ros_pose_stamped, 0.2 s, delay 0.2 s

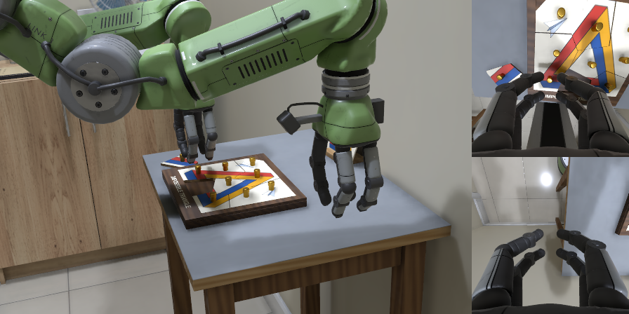R 492 -303 106, 0 0 -100, -2 100 0, 20, tips 19 -18 147, 18 18 146, -18 17 146, -18 -17 146. L 365 66 64, 0 -1 -100, 9 -100 1, 19, tips 18 17 146, 18 -18 147, -18 -17 147, -18 18 147. Base. Camera 171 -955 462, 24 90 -37, 96 -28 -6
right_pose: {position: {x: 0.4919, y: -0.3026, z: 0.1055}, orientation: {x: -0.010, y: 1.000, z: 0.002, w: 0.000}}
right_gripper: {position: 0.0200}
right_thumb: {thumb_x: 0.0189, thumb_y: -0.0179, thumb_z: 0.1466}
right_index: {index_x: 0.0184, index_y: 0.0181, index_z: 0.1461}
right_middle: {middle_x: -0.0184, middle_y: 0.0173, middle_z: 0.1462}
right_ring: {ring_x: -0.0184, ring_y: -0.0173, ring_z: 0.1461}
left_pose: {position: {x: 0.3649, y: 0.0664, z: 0.0637}, orientation: {x: 0.999, y: 0.046, z: 0.001, w: 0.005}}
left_gripper: {position: 0.0195}
left_thumb: {thumb_x: 0.0179, thumb_y: 0.0175, thumb_z: 0.1464}
left_index: {index_x: 0.0184, index_y: -0.0180, index_z: 0.1468}
left_middle: {middle_x: -0.0184, middle_y: -0.0175, middle_z: 0.1466}
left_ring: {ring_x: -0.0184, ring_y: 0.0177, ring_z: 0.1465}
base: {forward: 0.0000, left: 0.0000, turn_left: 0.000}

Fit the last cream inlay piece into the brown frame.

right_pose: {position: {x: 0.4918, y: -0.3020, z: 0.1059}, orientation: {x: -0.010, y: 1.000, z: 0.002, w: 0.000}}
right_gripper: {position: 0.0199}
right_thumb: {thumb_x: 0.0189, thumb_y: -0.0175, thumb_z: 0.1465}
right_index: {index_x: 0.0184, index_y: 0.0182, index_z: 0.1461}
right_middle: {middle_x: -0.0184, middle_y: 0.0167, middle_z: 0.1457}
right_ring: {ring_x: -0.0184, ring_y: -0.0174, ring_z: 0.1461}
left_pose: {position: {x: 0.3374, y: 0.1598, z: 0.0528}, orientation: {x: 0.980, y: 0.199, z: 0.001, w: 0.001}}
left_gripper: {position: 0.0200}
left_thumb: {thumb_x: 0.0179, thumb_y: 0.0175, thumb_z: 0.1463}
left_index: {index_x: 0.0184, index_y: -0.0185, index_z: 0.1467}
left_middle: {middle_x: -0.0184, middle_y: -0.0176, middle_z: 0.1460}
left_ring: {ring_x: -0.0184, ring_y: 0.0180, ring_z: 0.1465}
base: {forward: 0.0001, left: -0.0001, turn_left: 0.000}
